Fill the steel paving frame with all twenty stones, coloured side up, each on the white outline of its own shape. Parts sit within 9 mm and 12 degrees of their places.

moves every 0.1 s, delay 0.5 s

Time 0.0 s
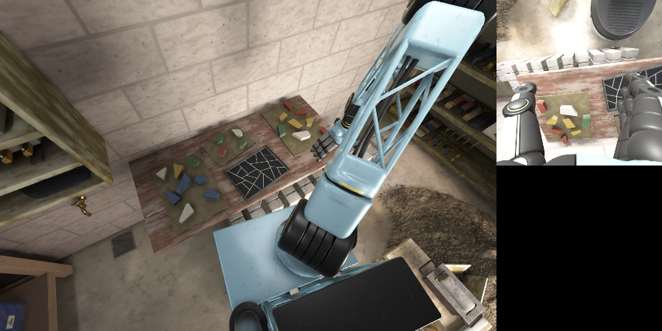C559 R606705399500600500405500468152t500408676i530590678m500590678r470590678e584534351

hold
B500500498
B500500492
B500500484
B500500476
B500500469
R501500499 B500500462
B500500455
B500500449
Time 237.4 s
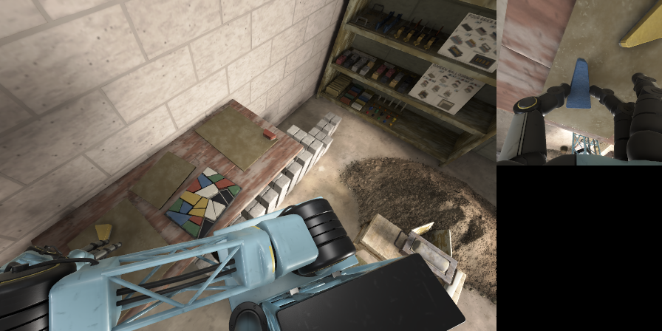C559 R350732267500600503526497596031t500473676i530599674m500527678r470606671e428584242

R560499528500476499500
R560498528500477499500i500500499r500498501
R561498527500477499500
R561499527499476499500
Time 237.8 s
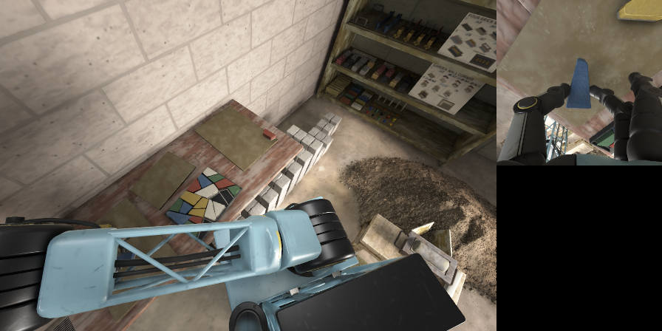C559 R373730278499600503492497600031t500473676i530596676m500527678r470601674e433567252

R560499527499476499500
R559499528500476499500
R559500527500476499500
R557502526500477498500
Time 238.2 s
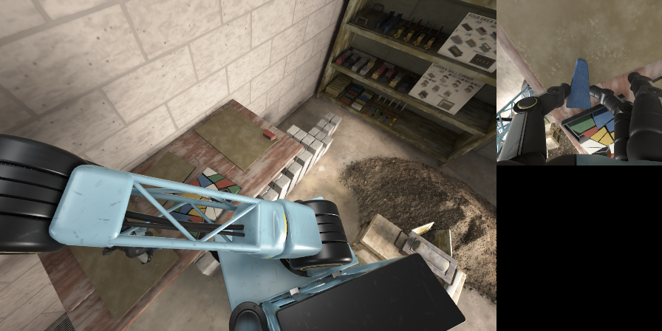C559 R398730290498600503457496590031t500473676i530595676m500527678r470599675e437555271

R553505525500478498500
R543506519500482499500
R532506514500486499500
R519505509500491499500
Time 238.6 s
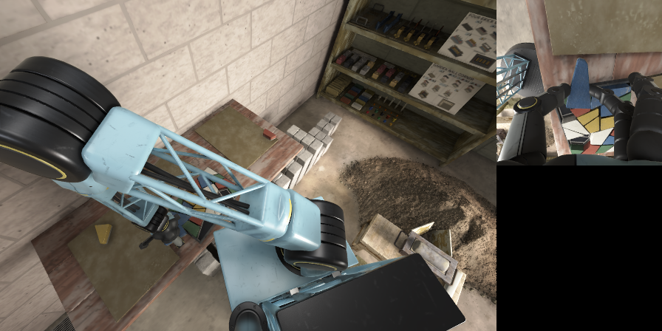C559 R424730302497600502427496568031t500473676i530595676m500527678r470598675e443548292

R509504504500496499500
hold
R501500500500500500500
hold
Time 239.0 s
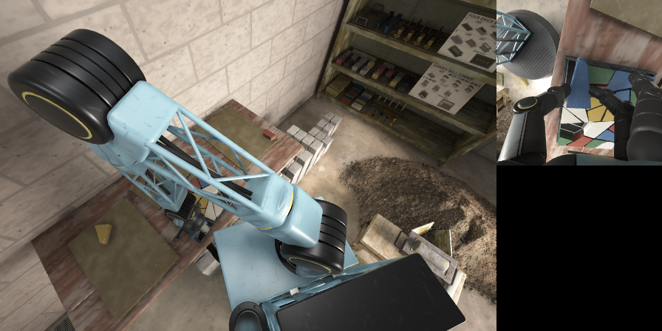C559 R445733312497600501410497543031t500473676i530595676m500527678r470598675e447548308

hold
hold
R501500500499500501500
R502501500498500502500
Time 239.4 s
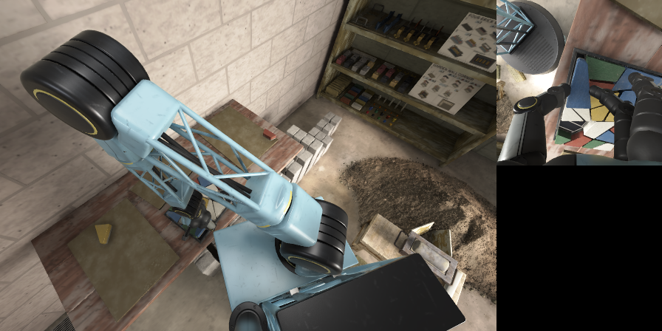C559 R449735314498600501407498538031t500473676i530595676m500527678r470598675e446550312

R502503501499500502500
R501506501499500502500
R501508500
R501508500500500501500
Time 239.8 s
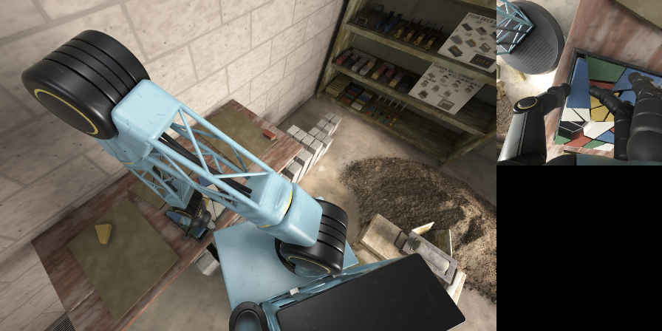C559 R449735314498600501407497537031t500473676i530595676m500527678r470598675e446550312

R502508499503500505500
R503507497506500509500
R504507498508500510500e481518482
R503506499508500510500e481520484
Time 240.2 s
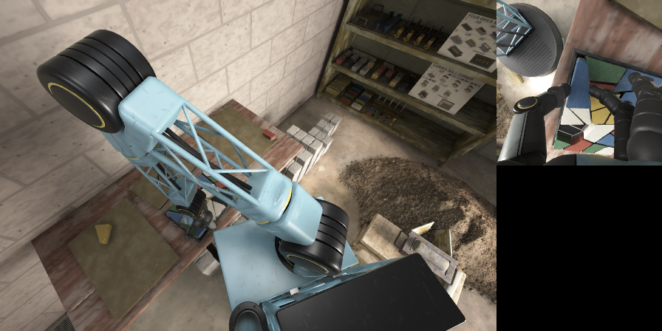C559 R449736314495600499407496537031t500473676i530595676m500527678r470598675e447552317

R503505499506500509500e484520487
R502503498505500507500e488518490
R502501499504500505500
R502500500
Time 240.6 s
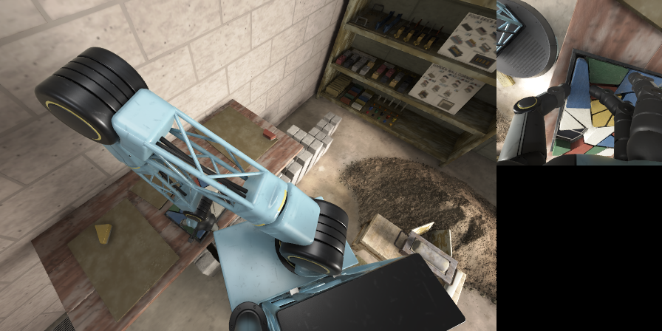C559 R450741313486599504408486537031t500473676i530595676m500527678r470598675e442558315

R501500500501500501500
hold
hold
hold
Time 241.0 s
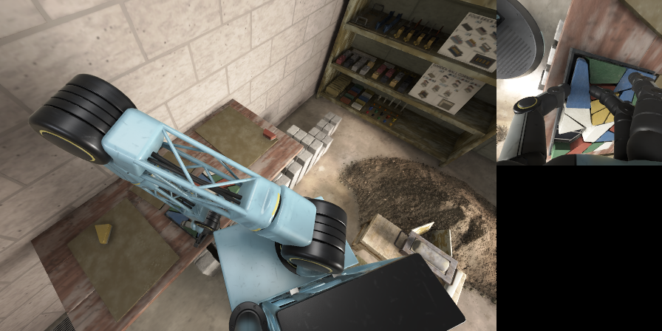C559 R450743313475596513411472535031t500473676i530595676m500527678r470598675e435566310

R500500500t500512496m500482494r500499500
Rt500504499m500494498r500499500
Rt500499500m500501500r500501500
Rr500501500
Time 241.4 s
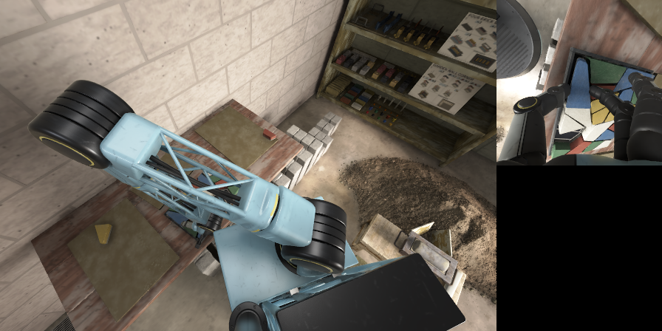C559 R450743313473595514411470535031t500473676i530595676m500527678r470598675e434568309

Rt500499500
Rt500498500i500502499m500501500r500501499
Rt500496500m500503500
Rt500495500i500509495r500509495
Ri500515492r500516490
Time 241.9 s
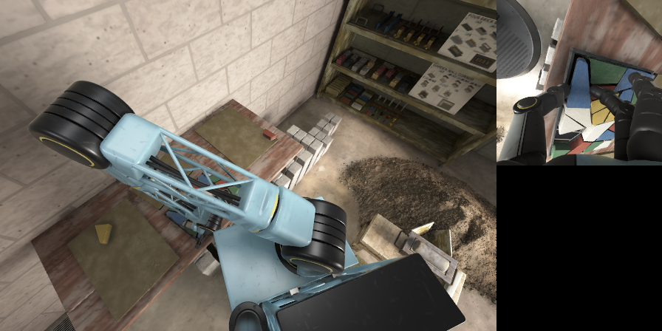C559 R450743313473595514411470535033t500472676i530595676m500529678r470598675e434568309

Ri500516491r500516489
Ri500517489r500514490
Ri500514490r500511492
Rr500507494
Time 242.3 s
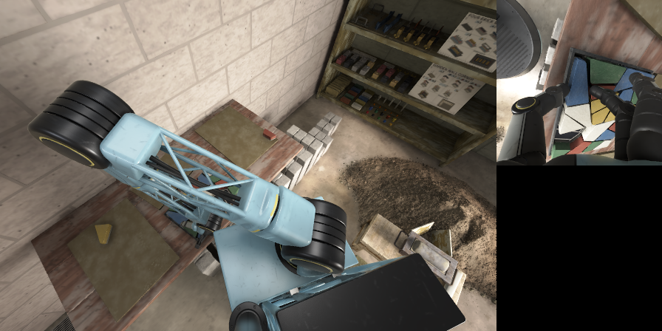C559 R450743313473595514411470535037t500470676i530596675m500530678r470599675e434568309

Ri500505496r500503497
Rr500503497
R500498500t500498500m500502500r500503497
R500492500t500495500m500505500
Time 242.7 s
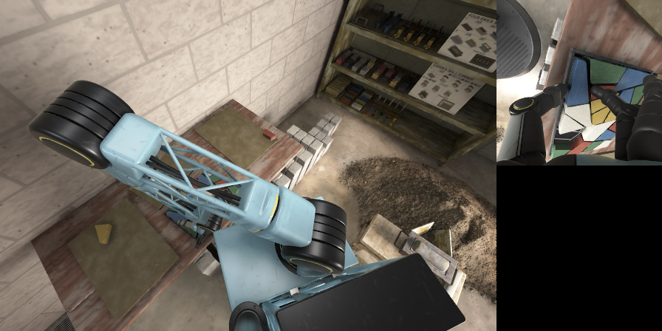C559 R450743313473595514411470535042t500466676i530617663m500532678r470619662e434568309

R501485501t500492500m500508500
R501487502t500492500m500508500r500503497
Rt500494500
Rr500503497
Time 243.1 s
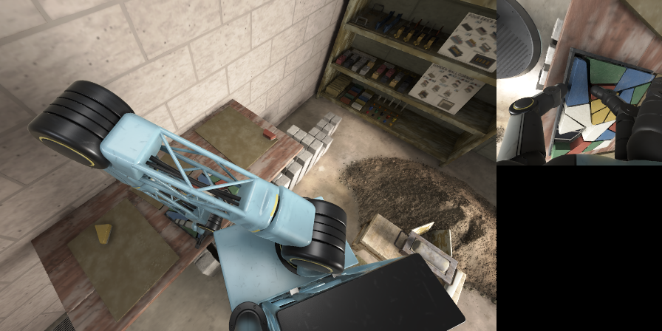C559 R450743313473595514411470535042t500466676i530624658m500532678r470621661e434568309

Rr500503497
Rr500503497
Rr500503497
R500499500499500499500r500505496
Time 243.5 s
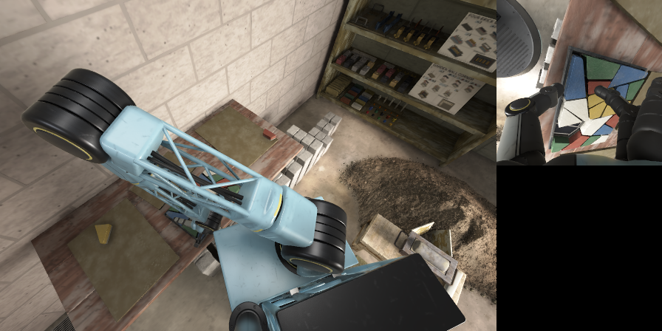C559 R450739313473595514411470535058t500459676i530624658m500540678r470619662e437562309

R500494500498500496500
R500488502497499493500
R503482509495497491500r500505495
R509479517494495491500r500504496
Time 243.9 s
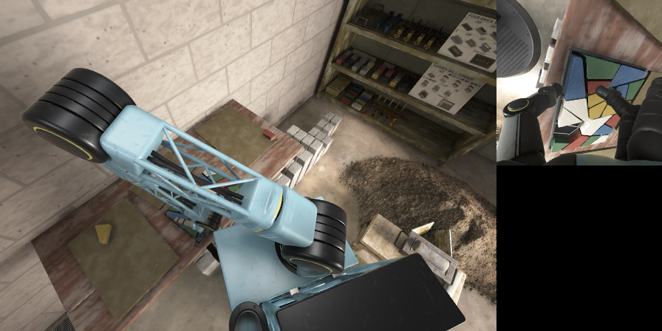C559 R450739313473595514411470535061t500457676i530624658m500541678r470616664e437562309

R515483528495493494500r500504496e532476529
R519489534495491497500r500503497e528486534
R521494538496490499500e526493538
R525497544499489502500e525499541
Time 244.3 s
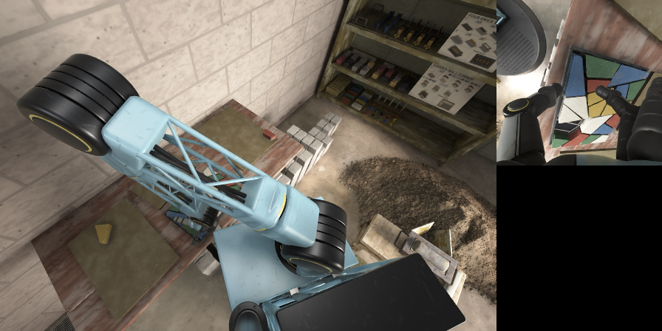C559 R450736314478597512410475535061t500457676i530624658m500541678r470621661e441557309

R529500548501489505500r500503497e526504545
R531500551503488506500r500503497e527506544
R532500554504487506500r500503497e527506540
R530500551503488503500r500507494e532503537
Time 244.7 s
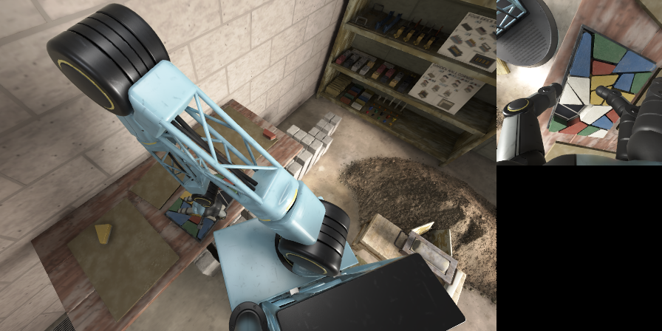C559 R456729324487599503405486527061t500456676i530624658m500541678r470620661e453546321

R527500546501489499500
R524500543501490498500r500508493
R521500539500491498500r500503497
R519500535500492498500
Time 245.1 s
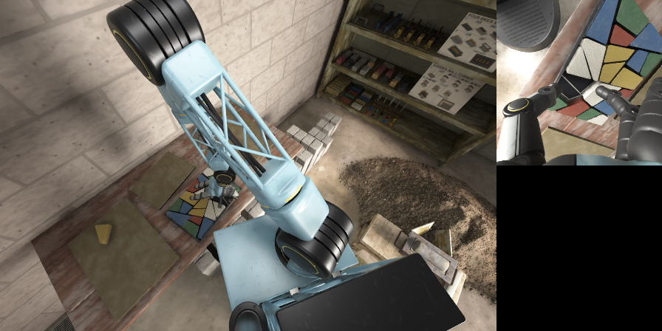C559 R469729347480598501402480507061t500456676i530624658m500541678r470618663e465547339

R520500535500492498500e531500519
R521500535500492498500e510504510
R520500535500492498500e489508502
R520500536501491498500e485510501
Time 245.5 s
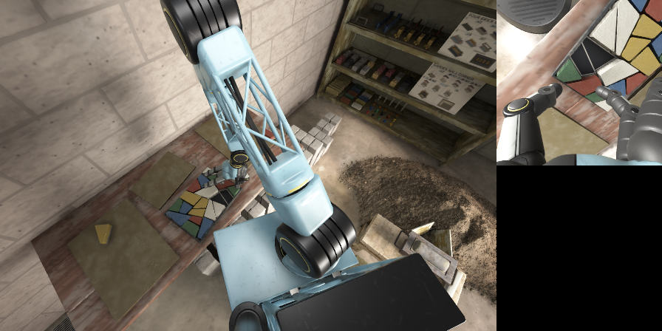C559 R481729367480598500403480490061t500456676i530624658m500541678r470625657e480547355

R524500544501489497500e490513505
R530500553501487497500e493518510
R533500557501487497500e491522512
R532501556501487497500
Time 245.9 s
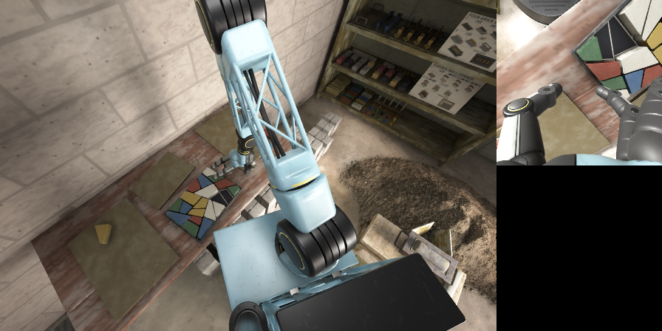C559 R488729381482598498404482479061t500456676i530624658m500541678r470625657e492548363

R531501556502486496500
R532501557502486497500
R532501557502487497500
R533502556503487497500
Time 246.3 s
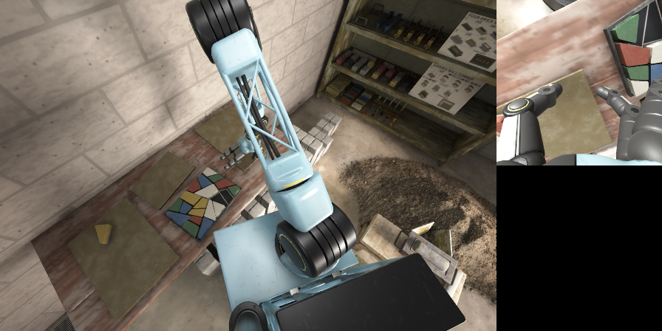C559 R501729403487599495409486461061t500456676i530624658m500541678r470625657e488553365

R531504554503487498500
R529507550503487498500
R523509541502489498500e517523518
R517510530502491498500
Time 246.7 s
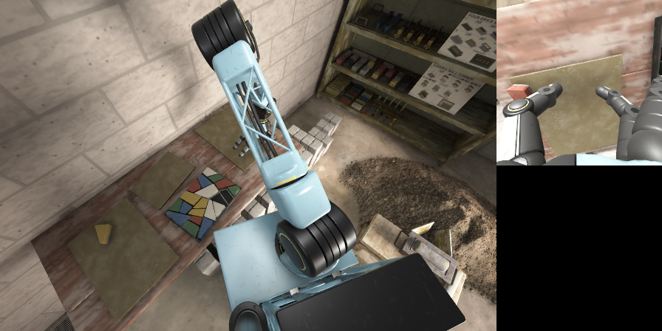C559 R515729428492600495418491443061t500456676i530624658m500541678r470625657e488564373

R510507518502495499500
R505505508502498500500
R501503503
hold
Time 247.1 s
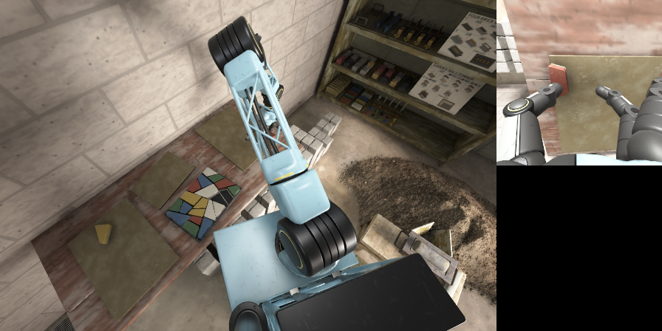C559 R526730449496600496429494430061t500456676i530624658m500541678r470625657e494576382

hold
hold
hold
R500505501t500503500m500497500
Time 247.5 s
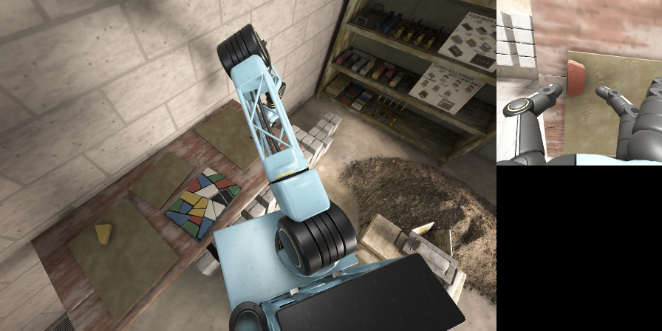C559 R532734458498600497436497423061t500456676i530624658m500541678r470625657e498582387

R501512502t500505500m500495500
R502517502500500499500t500505500
R501518501t500505500m500495500
R500515500t500505500m500495500
R500511500t500505500m500495500
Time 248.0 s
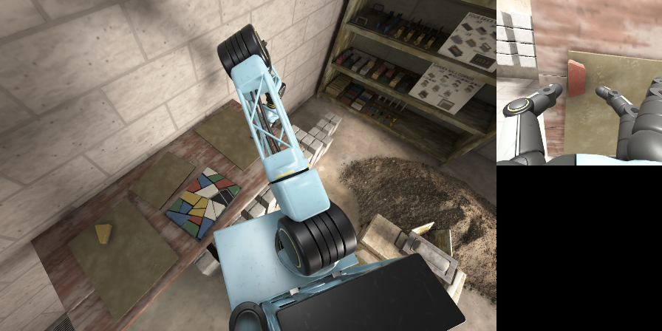C559 R532734458498600498436497423061t500456676i530624658m500541678r470625657e498582387

R501506500t500505500m500495500
R501503499t500505500m500495500
R500501500t500506500m500495500
Rt500505500m500495500
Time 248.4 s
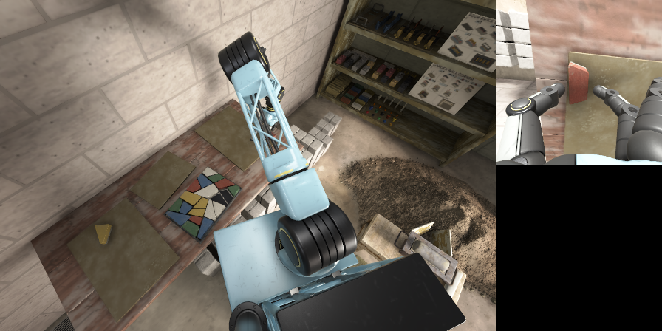C559 R532741459499600498436498423051t500462676i530624658m500536678r470625657e498588389

Rt500501500m500495500
Rt500503499m500495499r500499501
Rt500509497i500497502m500487496r500494505
Rt500516495i500493506m500479492r500493506
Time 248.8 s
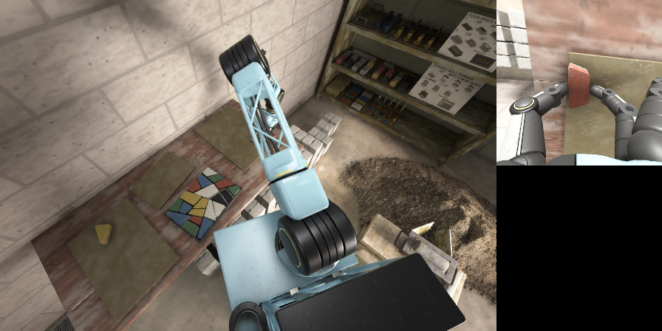C559 R532744459499600498436498423039t500467676i530624658m500530678r470625657e498590390

Rt500516495i500491507m500478492r500492506
Rt500517495i500493505m500477492r500492506
R500498500t500516495i500495504r500492506
R500491500i500498501r500492505
R500483499r500492505
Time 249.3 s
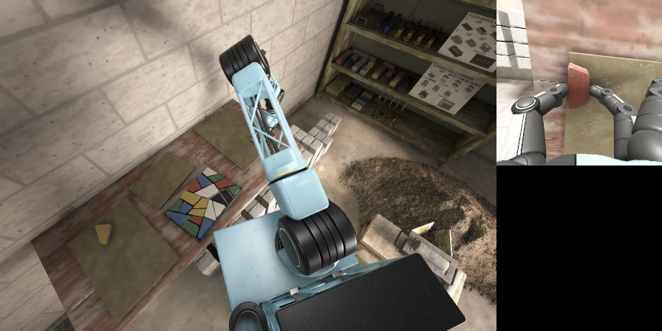C559 R532744459499600498436498423034t500469676i530623659m500527678r470623658e498590390

R499474498500501500500i500499500r500492505
R498470497500504500500i500495503r500492505
R493474490500513500500i500494504r500492505e491478488
R488483480500523500500i500494503r500493503e484481486
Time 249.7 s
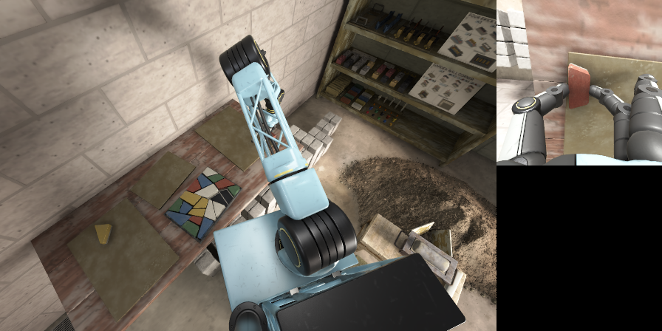C559 R532744459499600498436498423032t500471676i530608670m500526678r470613666e498590390

R483491470500531500500e476485483
R479496464500535499500e471488481
R477499461499536499500i500496502r500498501e470489479
R476499461499536500500
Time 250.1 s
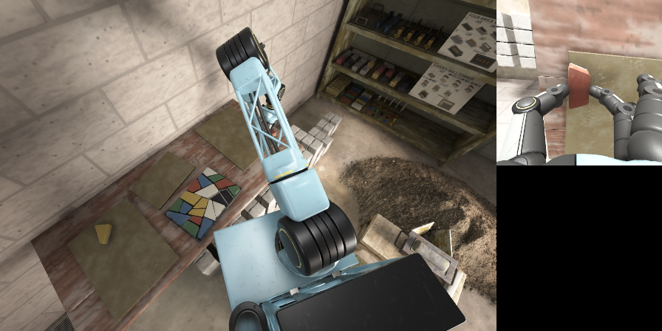C559 R532736458499600498435498424032t500471676i530607670m500526678r470605671e497583387

R477499461500536499500
R477499461500536499500
R477499461499536500500
R478499461499536500500
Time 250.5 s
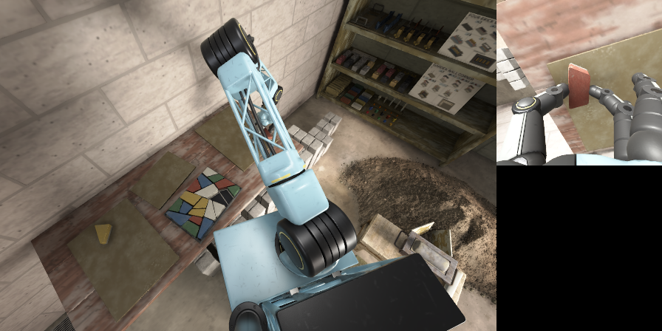C559 R525730446498600500409498460032t500471676i530600674m500526678r470596675e488576379

R478499461499536500500e476491475
R476499460499536499500e477491474
R476499461499535499500e477492472
R477500461500535500500e477493471
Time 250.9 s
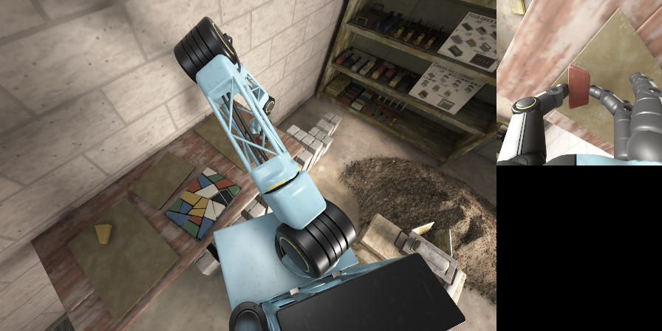C559 R516730431498600501400498507032t500471676i530597676m500526678r470595676e474571369

R477499461500536500500e478493471
R477499461499536500500
R477499461499536500500
R477499460500536499500
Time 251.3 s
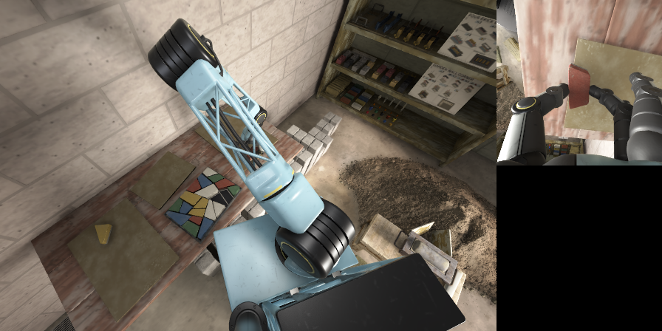C559 R505730412498600501423498563032t500471676i530597676m500526678r470595676e464568358

R477499461500536499500
R477499461500536500500
R477500461500536500500
R479501463499534500500
